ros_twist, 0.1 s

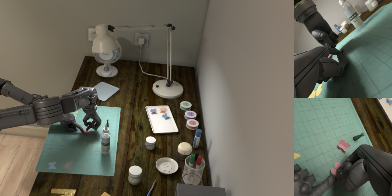R 485 -414 23, -39 25 -89, 74 -49 -46, 0, tips 17 37 68, 14 40 105, 5 36 62, -8 34 55, -19 33 50. L 454 -352 -10, 15 -33 -93, -49 79 -36, 0, tips 28 -65 80, 24 -92 102, 4 -34 54, -8 -32 50, -18 -32 46. Camera -536 -1251 1114, 73 39 -56, 52 -85 9

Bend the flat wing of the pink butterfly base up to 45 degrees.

right_twist: {linear: {x: 0.000, y: 0.000, z: 0.000}, angular: {x: 0.00, y: 0.00, z: 0.00}}
right_gripper: {position: 0.000}
right_thumb: {thumb_x: 0.000, thumb_y: 0.000, thumb_z: 0.000}
right_index: {index_x: 0.000, index_y: 0.000, index_z: 0.000}
right_middle: {middle_x: 0.000, middle_y: 0.000, middle_z: 0.000}
right_ring: {ring_x: 0.000, ring_y: 0.000, ring_z: 0.000}
right_little: {little_x: 0.000, little_y: 0.000, little_z: 0.000}
left_twist: {linear: {x: 0.000, y: 0.000, z: 0.000}, angular: {x: 0.00, y: 0.00, z: 0.00}}
left_gripper: {position: 0.000}
left_thumb: {thumb_x: 0.000, thumb_y: 0.000, thumb_z: 0.000}
left_index: {index_x: 0.000, index_y: 0.000, index_z: 0.000}
left_middle: {middle_x: 0.000, middle_y: 0.000, middle_z: 0.000}
left_ring: {ring_x: 0.000, ring_y: 0.000, ring_z: 0.000}
left_little: {little_x: 0.000, little_y: 0.000, little_z: 0.000}
